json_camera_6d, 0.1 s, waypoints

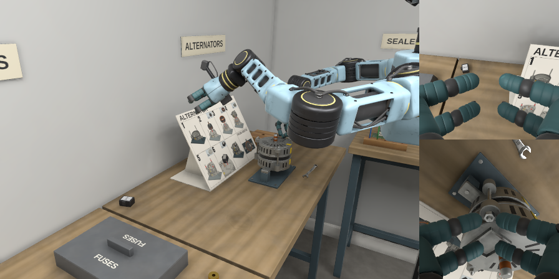R 303 0 1250, -16 94 30, 21 33 -92, 13, tips 19 -14 109, 19 14 109, -19 14 109, -19 -14 109. L -50 -99 962, -71 46 53, 43 -30 85, 18, tips 19 17 109, 19 -17 109, -19 -18 109, -19 17 108. Base. Camera 565, 0 -94 -34
{"right": {"position": [0.303, 0.000, 1.250], "rotation": [0.965, 0.089, 0.248, 0.206, 0.333, -0.920], "gripper": 0.013, "thumb": [0.019, -0.014, 0.109], "index": [0.019, 0.014, 0.109], "middle": [-0.019, 0.014, 0.109], "ring": [-0.019, -0.014, 0.109]}, "left": {"position": [-0.050, -0.099, 0.962], "rotation": [-0.552, -0.834, -0.017, 0.434, -0.304, 0.848], "gripper": 0.018, "thumb": [0.019, 0.017, 0.109], "index": [0.019, -0.017, 0.109], "middle": [-0.019, -0.018, 0.109], "ring": [-0.019, 0.017, 0.108]}, "base": [0.000, 0.000, 0.000]}

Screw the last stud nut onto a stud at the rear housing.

{"right": {"position": [0.307, 0.003, 1.243], "rotation": [0.785, -0.042, 0.617, 0.604, 0.270, -0.750], "gripper": 0.013, "thumb": [0.019, -0.015, 0.109], "index": [0.019, 0.015, 0.109], "middle": [-0.019, 0.014, 0.108], "ring": [-0.019, -0.014, 0.109]}, "left": {"position": [-0.051, -0.098, 0.962], "rotation": [-0.553, -0.833, -0.012, 0.437, -0.302, 0.847], "gripper": 0.018, "thumb": [0.019, 0.017, 0.109], "index": [0.019, -0.018, 0.108], "middle": [-0.019, -0.018, 0.109], "ring": [-0.019, 0.017, 0.109]}, "base": [0.000, 0.000, 0.000]}
